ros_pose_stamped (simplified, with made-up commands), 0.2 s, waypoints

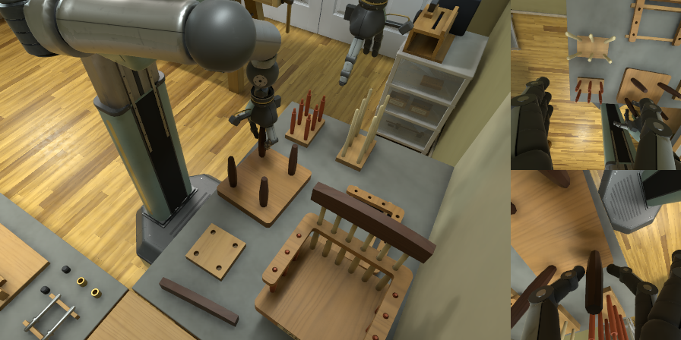R 347 56 100, 0 1 -100, -93 37 0, 32, tips 0 -26 145, 23 102 129, 0 24 146, -23 102 129. L 513 226 317, 0 0 -100, 0 -100 0, 126, tips 0 76 145, 23 -74 147, 0 -74 147, -23 -74 147. Base. Camera 694 -522 823, -33 52 -79, 84 54 0
right_pose: {position: {x: 0.3470, y: 0.0556, z: 0.1002}, orientation: {x: -0.559, y: 0.829, z: 0.003, w: 0.003}}
right_gripper: {position: 0.0318}
right_thumb: {thumb_x: 0.0000, thumb_y: -0.0256, thumb_z: 0.1450}
right_index: {index_x: 0.0230, index_y: 0.1019, index_z: 0.1294}
right_middle: {middle_x: 0.0000, middle_y: 0.0238, middle_z: 0.1465}
right_ring: {ring_x: -0.0230, ring_y: 0.1023, ring_z: 0.1290}
left_pose: {position: {x: 0.5128, y: 0.2265, z: 0.3170}, orientation: {x: 1.000, y: 0.000, z: -0.001, w: 0.000}}
left_gripper: {position: 0.1261}
left_thumb: {thumb_x: 0.0000, thumb_y: 0.0757, thumb_z: 0.1449}
left_index: {index_x: 0.0230, index_y: -0.0740, index_z: 0.1466}
left_middle: {middle_x: 0.0000, middle_y: -0.0740, middle_z: 0.1466}
left_ring: {ring_x: -0.0230, ring_y: -0.0740, ring_z: 0.1466}
base: {forward: 0.0000, left: 0.0000, turn_left: 0.000}

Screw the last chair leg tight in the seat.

right_pose: {position: {x: 0.3473, y: 0.0550, z: 0.1002}, orientation: {x: -0.731, y: 0.683, z: 0.003, w: 0.003}}
right_gripper: {position: 0.0320}
right_thumb: {thumb_x: 0.0000, thumb_y: -0.0263, thumb_z: 0.1449}
right_index: {index_x: 0.0230, index_y: 0.1014, index_z: 0.1298}
right_middle: {middle_x: 0.0000, middle_y: 0.0237, middle_z: 0.1465}
right_ring: {ring_x: -0.0230, ring_y: 0.1016, ring_z: 0.1298}
left_pose: {position: {x: 0.5126, y: 0.2268, z: 0.3166}, orientation: {x: 1.000, y: 0.000, z: -0.001, w: 0.000}}
